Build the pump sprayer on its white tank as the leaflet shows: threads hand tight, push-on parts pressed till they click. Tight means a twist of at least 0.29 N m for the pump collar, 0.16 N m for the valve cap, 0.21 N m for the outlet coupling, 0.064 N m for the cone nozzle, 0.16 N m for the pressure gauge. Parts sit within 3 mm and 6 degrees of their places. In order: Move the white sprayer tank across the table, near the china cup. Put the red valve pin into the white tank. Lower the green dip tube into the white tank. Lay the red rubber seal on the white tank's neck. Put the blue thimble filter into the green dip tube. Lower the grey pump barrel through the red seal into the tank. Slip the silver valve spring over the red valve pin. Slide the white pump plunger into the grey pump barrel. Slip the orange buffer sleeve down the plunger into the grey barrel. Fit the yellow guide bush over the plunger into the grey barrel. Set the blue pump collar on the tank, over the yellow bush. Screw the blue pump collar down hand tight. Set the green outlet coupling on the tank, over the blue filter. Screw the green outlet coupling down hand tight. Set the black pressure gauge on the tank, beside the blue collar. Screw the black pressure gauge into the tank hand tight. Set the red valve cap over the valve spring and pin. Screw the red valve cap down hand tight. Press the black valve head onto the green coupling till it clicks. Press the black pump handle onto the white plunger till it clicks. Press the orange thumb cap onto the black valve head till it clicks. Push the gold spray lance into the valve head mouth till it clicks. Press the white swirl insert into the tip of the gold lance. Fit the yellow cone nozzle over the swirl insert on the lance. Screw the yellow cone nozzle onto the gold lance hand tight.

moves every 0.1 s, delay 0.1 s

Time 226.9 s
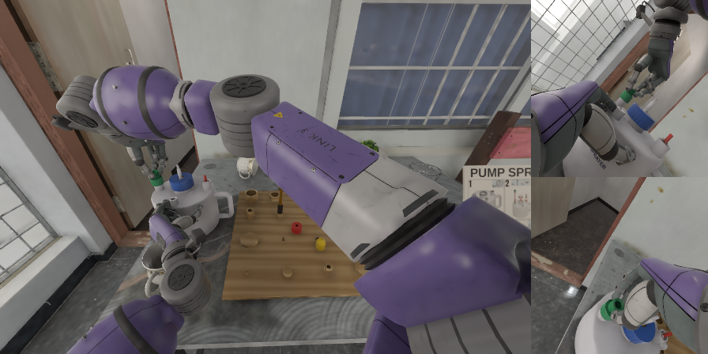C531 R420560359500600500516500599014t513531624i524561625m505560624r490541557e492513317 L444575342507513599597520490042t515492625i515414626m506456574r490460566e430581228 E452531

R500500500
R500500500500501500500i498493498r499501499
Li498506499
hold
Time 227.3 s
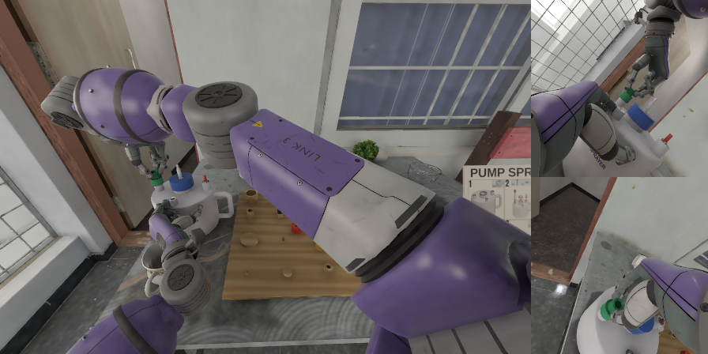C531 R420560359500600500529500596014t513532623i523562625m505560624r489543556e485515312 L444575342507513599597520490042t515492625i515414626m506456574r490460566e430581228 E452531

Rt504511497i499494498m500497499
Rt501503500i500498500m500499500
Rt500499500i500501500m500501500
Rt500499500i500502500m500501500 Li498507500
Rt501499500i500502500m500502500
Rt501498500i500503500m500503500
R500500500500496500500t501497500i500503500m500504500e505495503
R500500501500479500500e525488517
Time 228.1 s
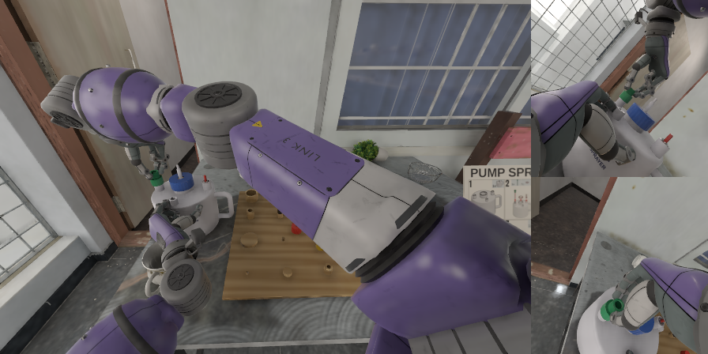C531 R420559359500600500529500596019t513529624i523564625m505562624r489543556e485515311 L444575342507513599597520490042t515492625i515414625m506456574r490460566e430581228 E452531

R501500501499462500500i500502500m500503500r501498504
R501500501499452500500t501499500m501502501r501499505
R500501500499447500500m501502501r500499505
R500501500499446500500i501501500r500499506e541508521
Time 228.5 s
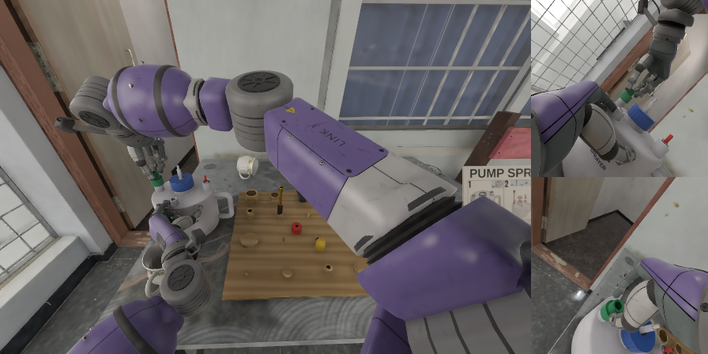C531 R420560359501600500480500598025t514527624i523567625m506566624r490541559e500512321 L444576341507513599597520490042t515492625i515415625m506456574r490460566e430581228 E452531

R501501500499446501500m500501500
R501500501499449501500r500499504
R500500502500453501500
R499500501500454501500
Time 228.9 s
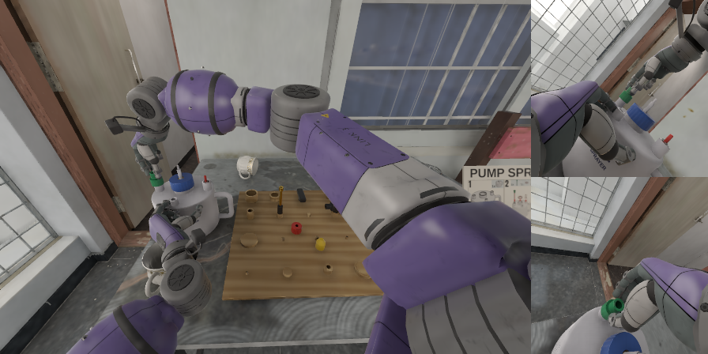C531 R420560359501600500416501554027t514526624i524568625m506568625r490540565e513517328 L444576341507513599597520490042t515492625i515415625m506456574r490460566e430581228 E452531

R500501501499457501500 Li497505500
R500501501499461500500
R500501500500478500500
hold
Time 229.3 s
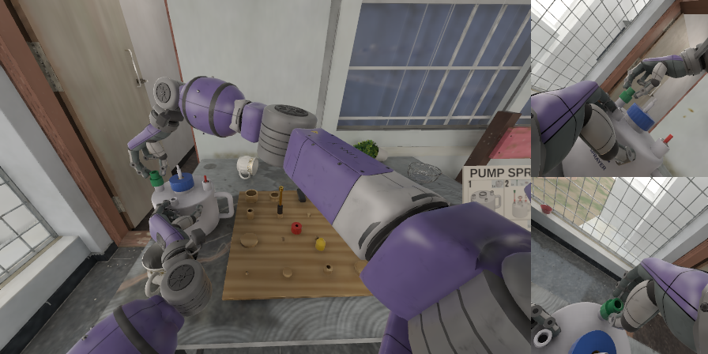C531 R420559359500600500400500492027t514526624i524568625m506568625r490540566e505524327 L444575341507513599597520490042t515492625i515415626m506456574r490460566e430581228 E452531

R500501501500499500500
hold
hold
R500500501500501500500t501503500i500497500m500497500 Li498504499
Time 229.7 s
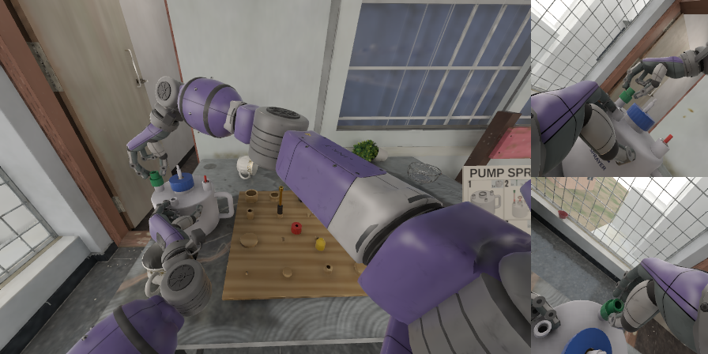C531 R420560359500600500401500486027t514526624i524568625m506568625r490540566e504524326 L444575341507513599597520490042t515492625i515415626m506456574r490460566e430581228 E452531

Rt501504500i500496500m500496500
R501500501500500500500i500496500m500496500
R500500500500499500500t500503500i500496500m500496500
Rt500503500i500496500m500496500
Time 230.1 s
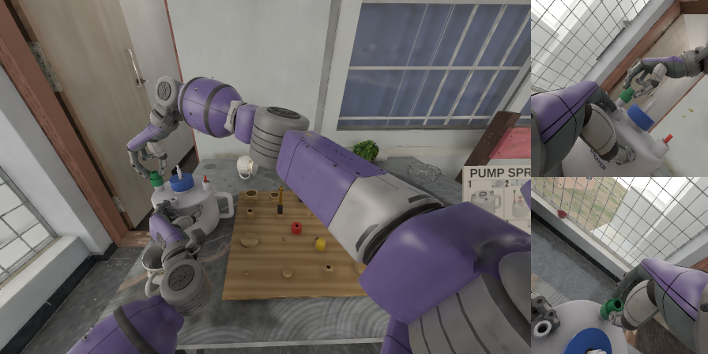C531 R420560359500600500401500487020t515529624i524564625m506564625r490540566e504524326 L444576342507513599597520490042t515492625i515415625m506456574r490460566e430581228 E452531

R499500500500504500500t500499500i500499500m500499500
R500500501500520500500t501505499i499499499m500499499r500500499e521492508
R500500501500537499500t501512497i499496499m500496498r500500497
R501501500500543500500t502517495i499493498m500494497 Li498504500
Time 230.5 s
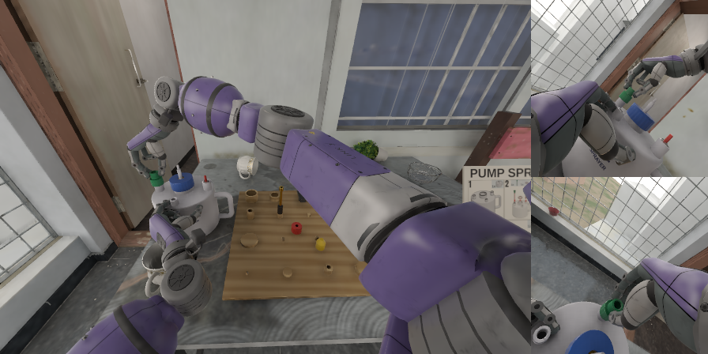C531 R420560359500600500400500500018t515529624i524562625m506561625r490540566e508523328 L444576342507513599597520490042t515492625i515415625m506456574r490460566e430581228 E452531

R499501499500545501500t502514496r500500497
R499500499500547501500t504515495i498491497m500494498r500500497
R499500500500551500500e483480489
R498500500500553500500r500500497
